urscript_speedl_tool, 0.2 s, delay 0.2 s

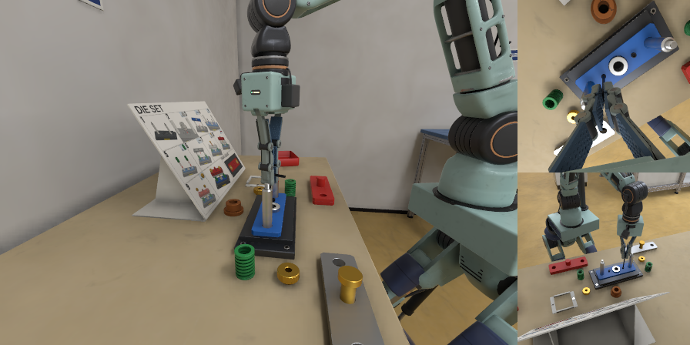R 20 142 436, 0 100 0, 52 0 85, 4. Base. Camera 272, 0 30 95, 100 1 0

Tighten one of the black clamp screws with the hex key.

speedl(in_tool([0.000, 0.000, 0.000, 0.01, 0.00, 2.06]), a=5)
rq_move(255)
set_base([0.000, 0.000, 0.00])
